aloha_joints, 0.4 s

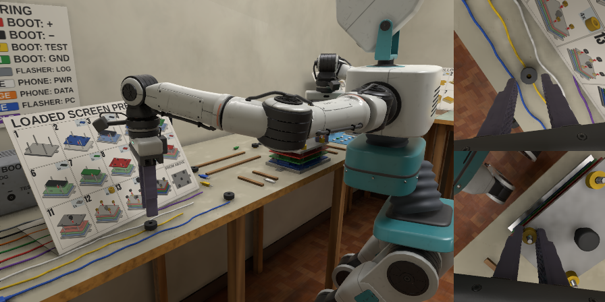R joints 101 25 -78 131 107 -96 -12, 264 -66 90, 1 0 -100, 87 49 1, 20. L joints 99 81 -89 72 -92 99 51, 409 609 57, 0 0 -100, 86 -51 0, 37. Torso joints 282. Base. Camera -136 1072 390, 56 -78 -28, -82 -58 -1
[1.726, 1.412, -1.560, 1.263, -1.599, 1.731, 0.887, 0.29, 1.756, 0.442, -1.370, 2.289, 1.873, -1.671, -0.210, 0.16, 0.282, 0.000, 0.000, 0.000]

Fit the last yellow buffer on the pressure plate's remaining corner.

[1.726, 1.412, -1.560, 1.263, -1.599, 1.731, 0.887, 0.29, 1.755, 0.443, -1.370, 2.288, 1.873, -1.671, -0.211, 0.27, 0.282, 0.000, 0.000, 0.000]
